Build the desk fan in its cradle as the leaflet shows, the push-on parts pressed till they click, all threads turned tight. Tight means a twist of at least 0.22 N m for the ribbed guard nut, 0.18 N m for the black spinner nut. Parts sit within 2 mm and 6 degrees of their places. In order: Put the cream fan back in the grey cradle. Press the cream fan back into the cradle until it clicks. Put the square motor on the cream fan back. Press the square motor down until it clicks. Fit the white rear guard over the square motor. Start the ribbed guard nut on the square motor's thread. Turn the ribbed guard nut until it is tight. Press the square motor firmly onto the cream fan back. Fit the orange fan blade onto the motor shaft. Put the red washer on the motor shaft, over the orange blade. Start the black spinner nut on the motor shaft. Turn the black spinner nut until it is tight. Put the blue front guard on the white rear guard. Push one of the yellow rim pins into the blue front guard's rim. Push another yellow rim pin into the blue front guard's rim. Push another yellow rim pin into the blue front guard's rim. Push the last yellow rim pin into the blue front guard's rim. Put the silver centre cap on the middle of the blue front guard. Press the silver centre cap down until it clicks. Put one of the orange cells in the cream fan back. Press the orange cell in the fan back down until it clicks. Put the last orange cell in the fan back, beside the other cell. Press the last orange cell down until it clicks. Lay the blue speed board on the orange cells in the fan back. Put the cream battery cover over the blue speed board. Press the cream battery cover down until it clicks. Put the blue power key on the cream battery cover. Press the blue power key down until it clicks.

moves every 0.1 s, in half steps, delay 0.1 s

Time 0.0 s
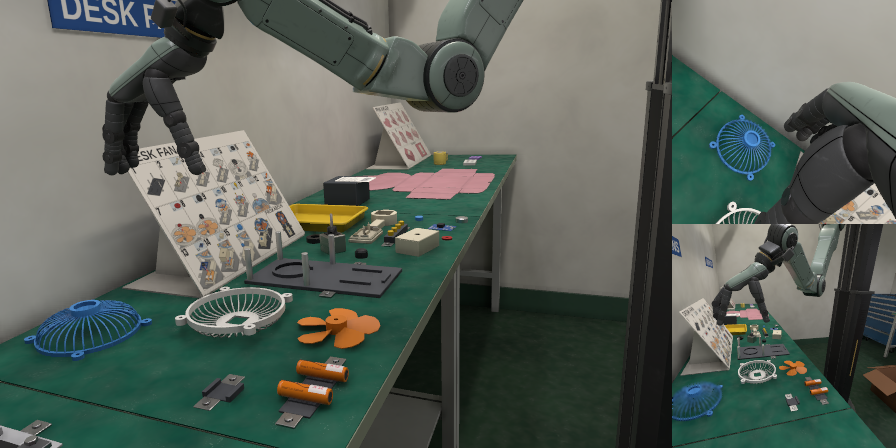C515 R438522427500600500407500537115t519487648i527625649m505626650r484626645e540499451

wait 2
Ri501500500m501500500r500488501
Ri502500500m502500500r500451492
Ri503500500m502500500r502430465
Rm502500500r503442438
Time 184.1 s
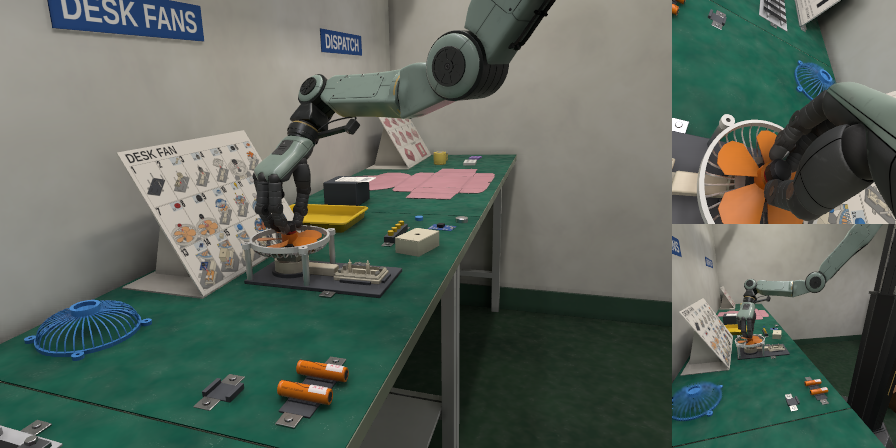C515 R474562495501600500420501440019t519536648i531575650m508574650r487550570e556500454

R500500500500574500500
R500500500502572501500
R498500499502570501500
R498500499502566501500
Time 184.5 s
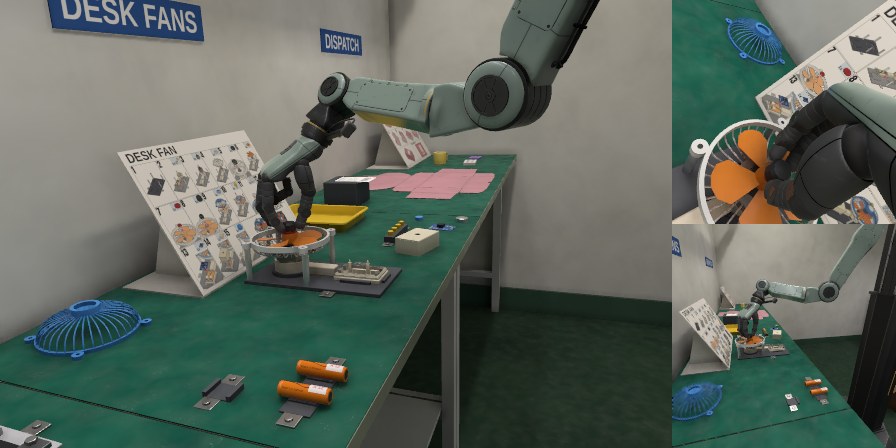C515 R474562495501600499400501492019t519536648i531575650m508574650r487551568e566509442

R500500500502562501500
R500500500502560501500
R499500502503558499500
R499500502503558499500
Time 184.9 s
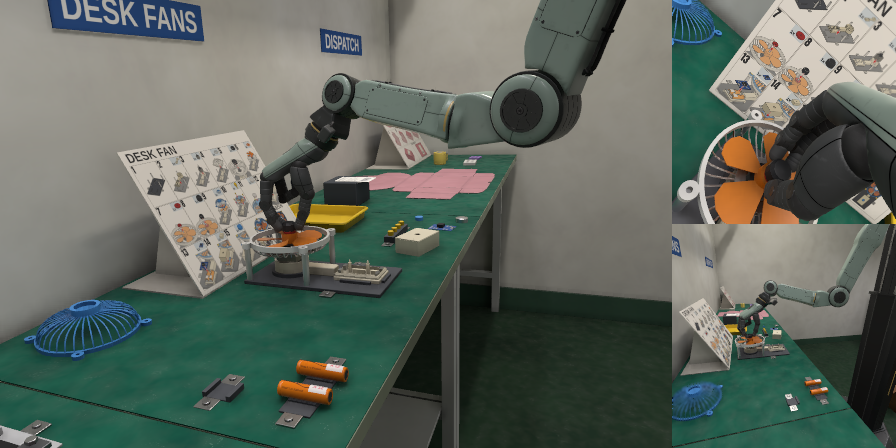C515 R474562495500600499410500544019t519536648i531575650m508574650r487551568e571512433

R498500499503556499500
R498500499501556498500
R499500502501558498500
R499500502501558498500
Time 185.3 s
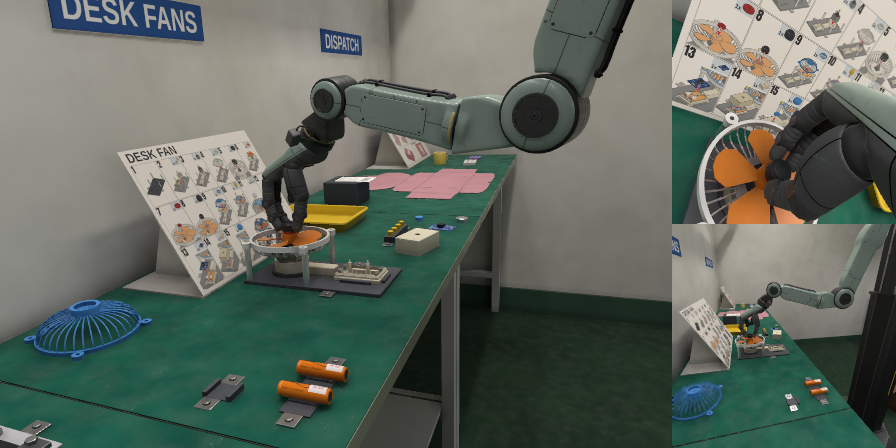C515 R474562495500600499438500578019t519536648i531575650m508574650r487551568e570512430

R500500500501558498500
R500500500501562498500
R500500500501564498500
R499500502501566498500
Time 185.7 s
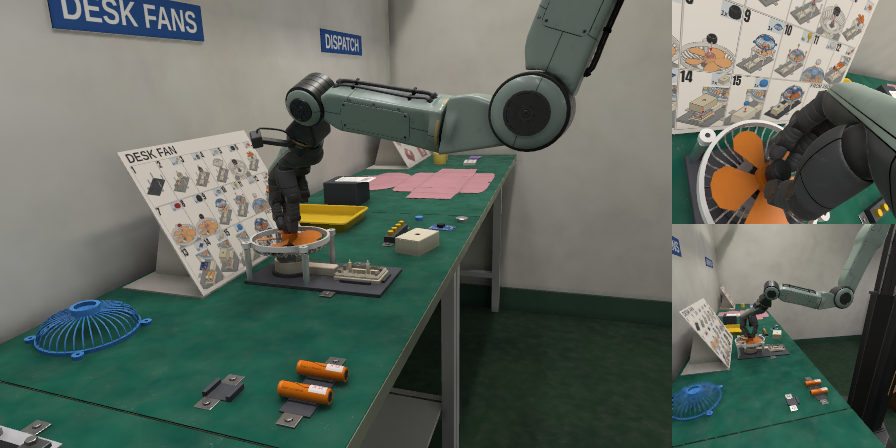C515 R474562495499600500474500596019t519536648i531575650m508574650r487551568e563510429

R499500502499570497500
R500500500499574497500
R500500500499576497500
R500500500499576497500
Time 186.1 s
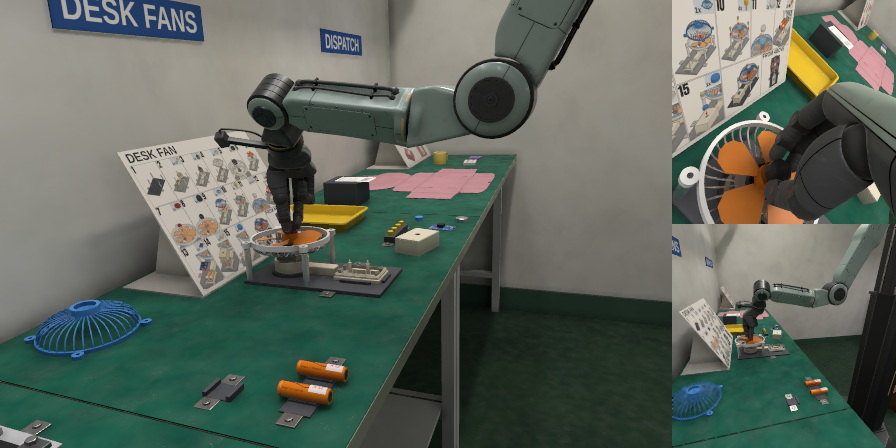C515 R474562496499600500527500596019t519536648i531575650m508574650r487551568e548504433

R500500500499576497500
R502500501499568497500
R502500501498558496500
R502500501497552498500
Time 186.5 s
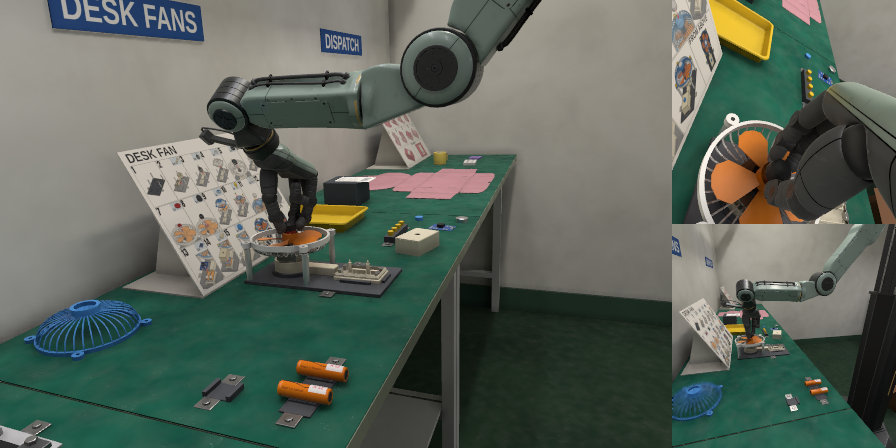C515 R474562496499600501576500565019t519536648i531574650m508574650r487551568e533491439

R500500500498548499500
R503500499498538499500
R503500499498520499500
hold
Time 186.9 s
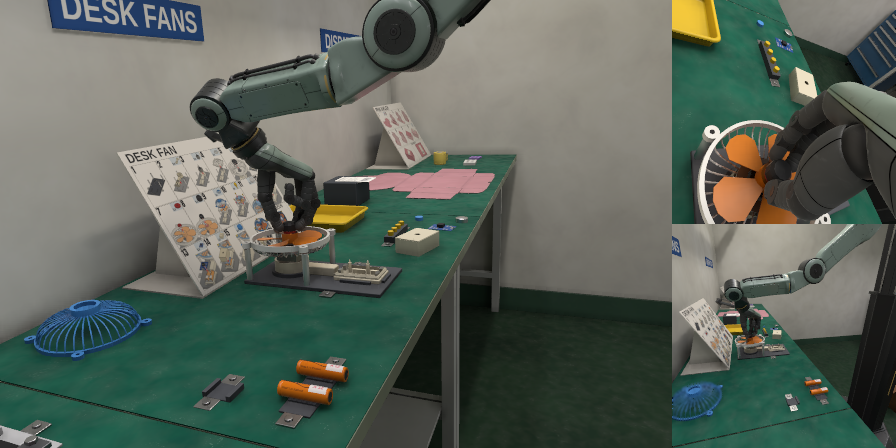C515 R474562496499600501591501542019t519536648i531574650m508574650r487551568e525482445

Rt502511497i499494498m500495498r499501499
R500500500498500499500
hold
hold
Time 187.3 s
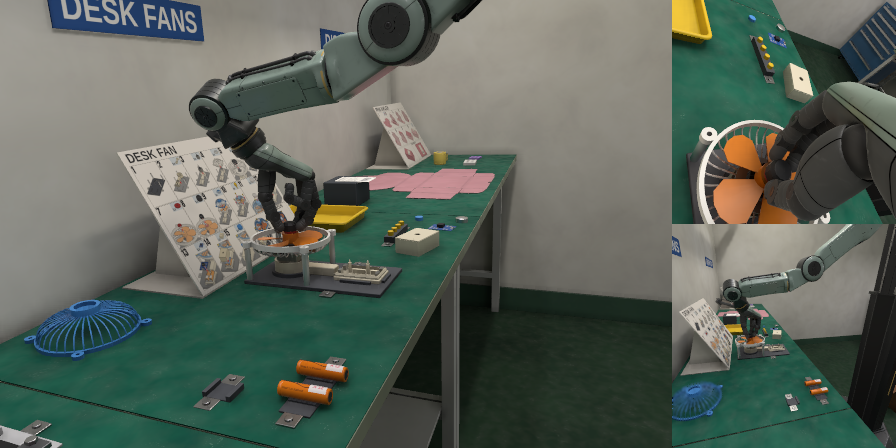C515 R474562495500600500591500542019t519536648i530574650m508574650r486552567e524481445

R500500500500498500500t501506499i500497499m500497499
R500500500500496500500t500501500i500499500m500499500
Rt500499500i500501500m500501500
R502500501500498500500
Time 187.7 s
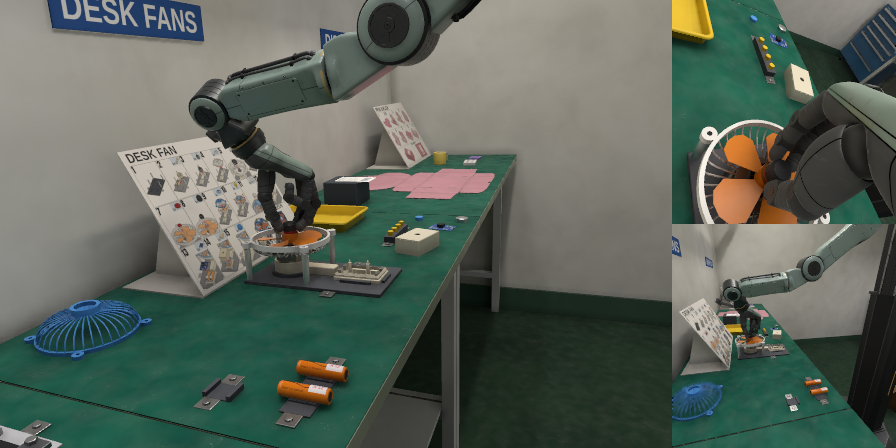C515 R474562495500600500590500543021t519534649i531575650m508574650r486552567e524482445

R500500500500492500500t500500499i500501500m500501500
R500500500500484500500t500499500i500502500m500502500
R500500500500468500500t500496500i500504500m500505500
R500500500500452500500m500504500
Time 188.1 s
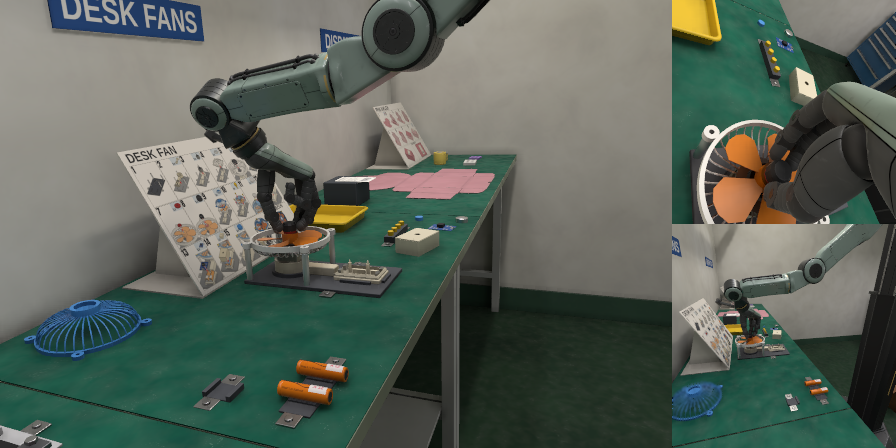C515 R474562496500600499583501555026t519532648i531577650m508577650r486552567e529487442

R501500498500446500500t500498500i500503500m500504500r500499503
R501500498502440501500t501501500i500502500r500499506
R500502500502430501500r501499506
R500502500502422501500r501499507
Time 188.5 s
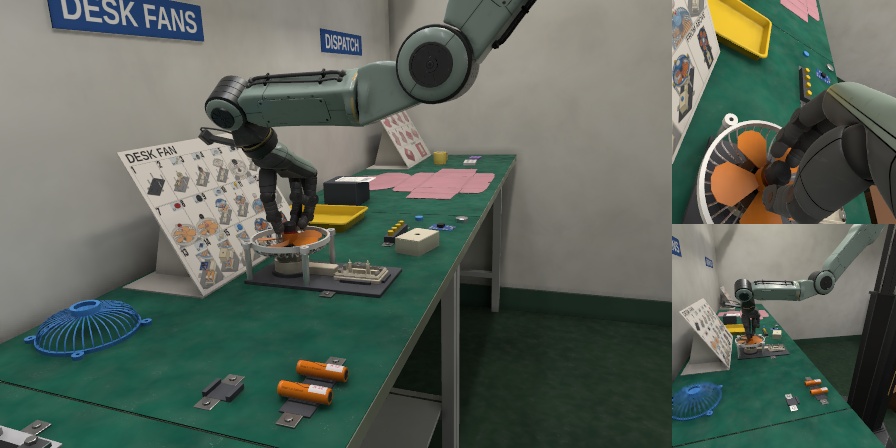C515 R474562496500600499549501587031t519531648i531581650m508581650r486551572e543500435

R500500500502422501500r500499506
R500500500502422501500r500498505
R500500500501424503500
R500502500499430502500
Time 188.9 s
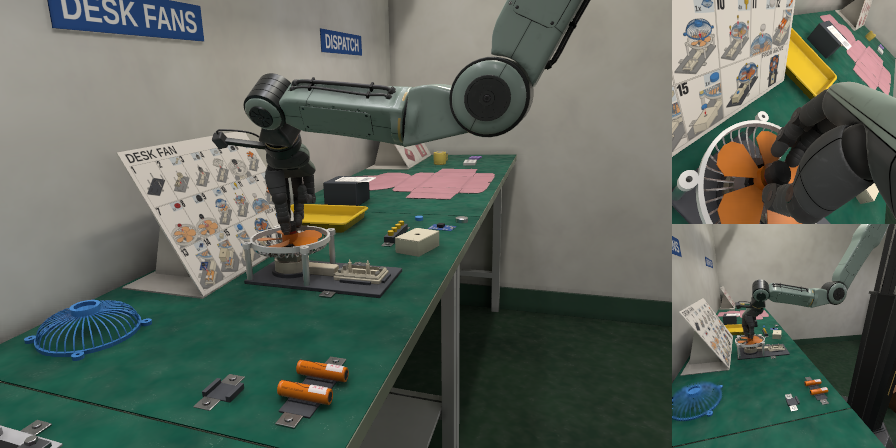C515 R474562496501600500492500600030t519531648i531581650m508581650r487548579e559509430

R500502500499436502500r500500501
R500500500501438503500
R500500500501440503500
R500500500499442502500
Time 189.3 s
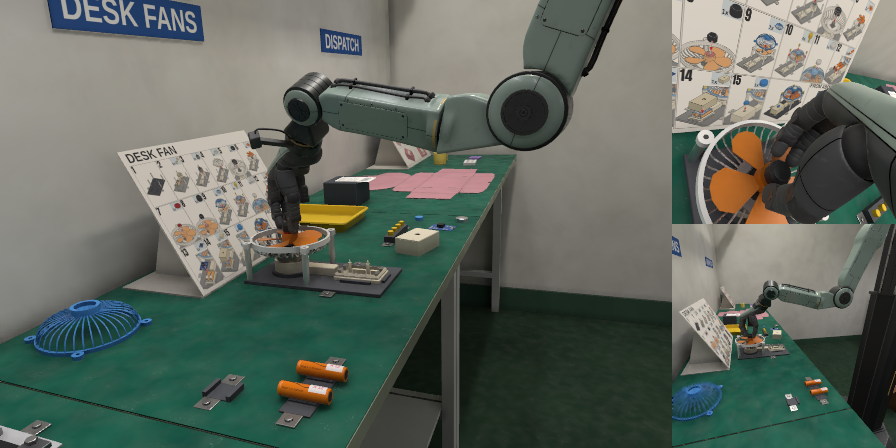C515 R474562495501600500446500584030t519531648i531581650m508581650r487548580e568512429

R500502500499442502500
R497502501499442502500
R497500501499444502500
R499498502499444502500
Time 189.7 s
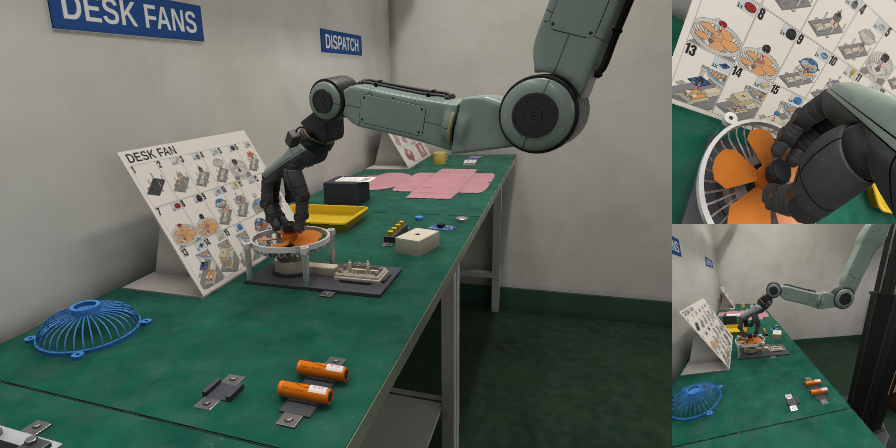C515 R474562495500600501415500553030t519531648i531581650m508581650r487548580e571512432

R500500500497442501500
R500500500497442501500
R500500500497442501500
R500500500498440499500
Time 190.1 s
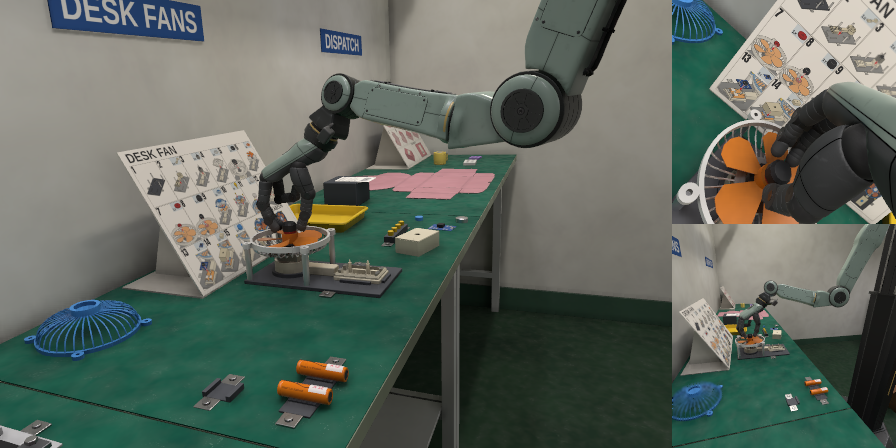C515 R474562495500600501401500511030t519531648i531581650m508581650r487548580e568510439

R500500500498434499500
R499500502497430501500
R500500500497430501500
R500500500498428499500
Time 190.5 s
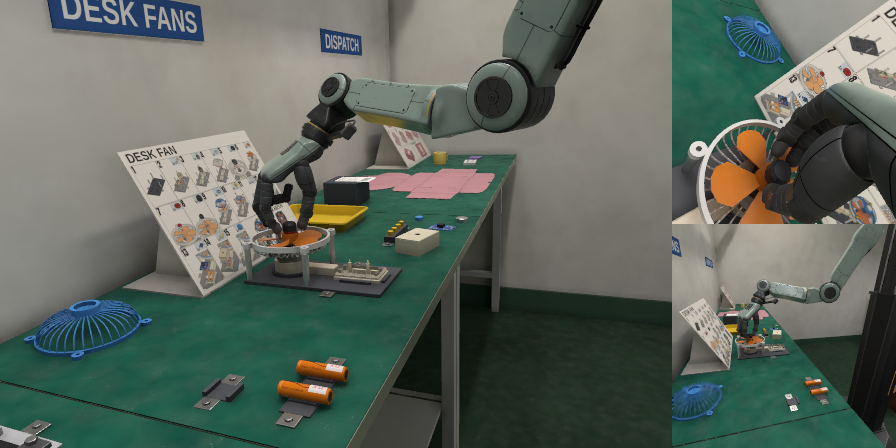C515 R474562495500600501406500467030t519531648i531581650m508581650r487548580e560504450

R500498500498426499500
R500496500498432499500
R500498500498442499500
R500498500498448499500
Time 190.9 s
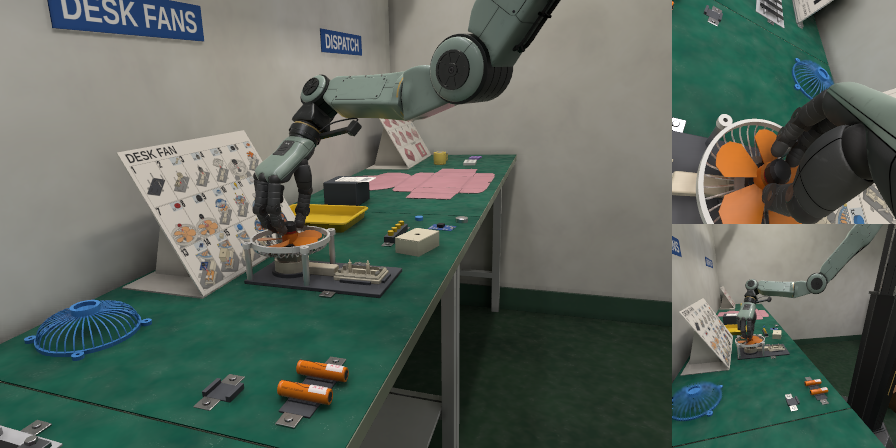C515 R474562495499600501435500424030t519531648i531581650m508581650r487548580e548492462

R500498500499450497500
R500498500499460497500
R501498498498480499500
R501498498500494500500
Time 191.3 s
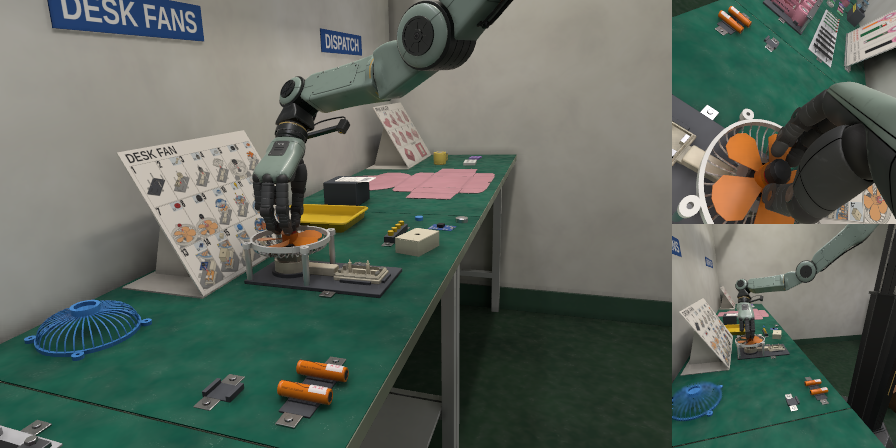C515 R474562495500600500464500407030t519531648i531581650m508581650r487548580e540481468

hold
hold
hold
R497500501500504500500i500499500m500499500
